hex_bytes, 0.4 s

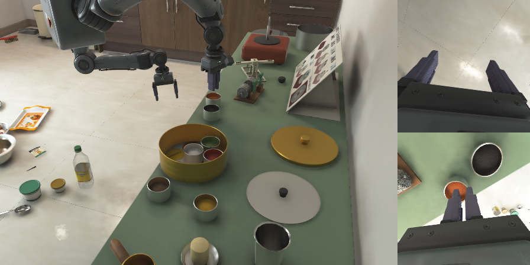R 58 577 1170, 0 100 0, -69 0 -72, 12. L -166 816 1533, 12 99 -11, -99 12 -6, 94. Base. Camera 1352, 0 56 83, 100 0 0

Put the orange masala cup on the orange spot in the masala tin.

72770B8D3800800800DE4800800800800800800000800800800
